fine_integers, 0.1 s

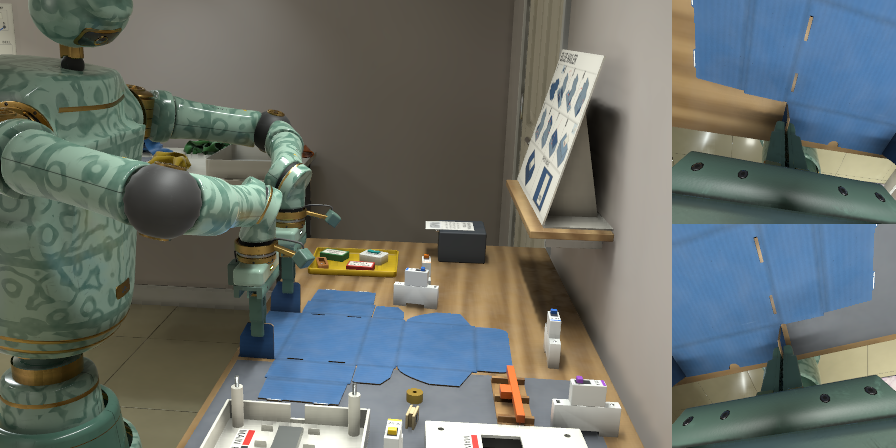R 420 -82 56, 0 3 -100, -5 -100 -3, 2. L 433 130 55, 0 -3 -100, -4 -100 3, 2. Base. Camera 679 -1213 533, -11 96 -25, 99 12 1
42050,-8208,5567,-31123,730,17,172,43286,12973,5544,31147,-692,51,173,0,0,0

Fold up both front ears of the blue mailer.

41309,-9627,5616,-31049,186,-14,7,41676,11280,5594,31073,-147,1,25,0,16,0
